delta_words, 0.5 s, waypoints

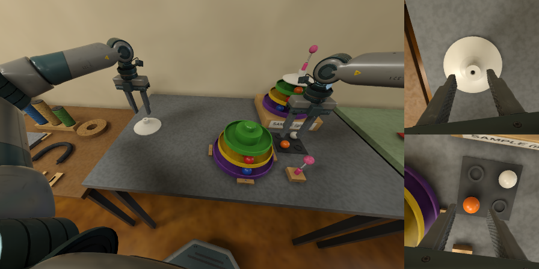R 371 390 406, 0 100 0, 99 0 -10, 54. L -294 377 557, 0 100 0, 99 0 -10, 54. Camera 1323, 0 69 72, 100 0 0

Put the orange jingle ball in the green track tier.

R right 1 down 55 L right 0
